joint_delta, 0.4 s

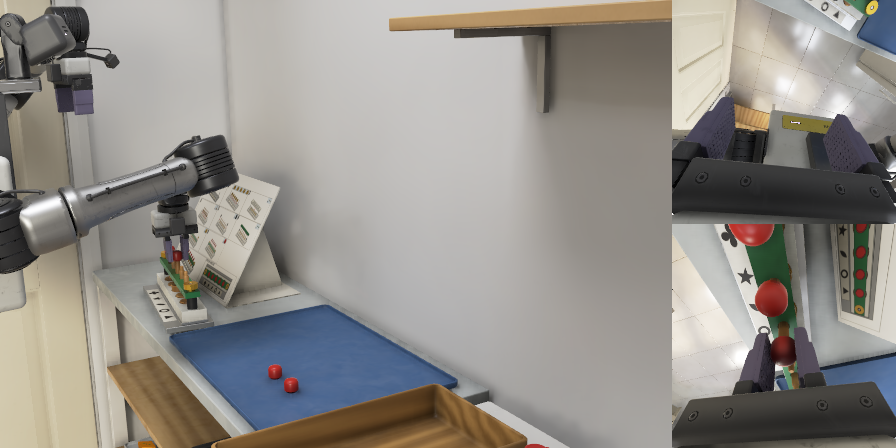R joints 102 7 -105 93 102 -76 8, 481 62 127, 1 0 -100, 96 -27 0, 24. L joints 132 38 -78 112 138 -109 86, 309 140 469, 0 0 -100, 0 -100 0, 94. Torso joints 291. Base. Camera -292 -1592 596, 58 78 -22, 80 -60 -3

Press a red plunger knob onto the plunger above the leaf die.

R493499495500493505502477 L500500500501500501500500 B500500500
